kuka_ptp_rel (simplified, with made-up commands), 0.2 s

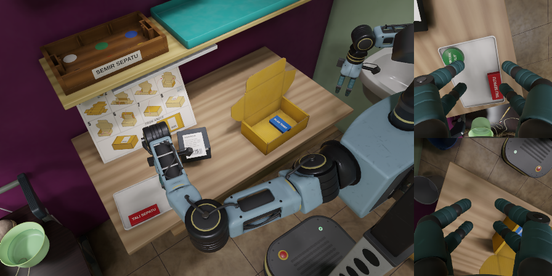R joints 119 72 -120 127 96 -84 -68, 381 -269 936, 0 0 -100, -50 87 0, 30, tips 19 -23 131, 19 23 131, -19 23 131, -19 -23 131. L joints 61 87 -64 97 89 -88 -8, 418 484 906, 0 -1 -100, -95 31 0, 49, tips 18 33 131, 19 -33 131, -19 -33 131, -19 32 131. Torso joints 659. Base. Camera -137 624 1786, 56 -29 -78, -52 -85 -5

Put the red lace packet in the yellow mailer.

R: GRIP(30.4)
L: PTP_REL {A1 -0.35, A2 -1.23, A3 0.95, A4 -11.04, A5 0.00, A6 -0.62, A7 -4.81}
L: GRIP(49.5)
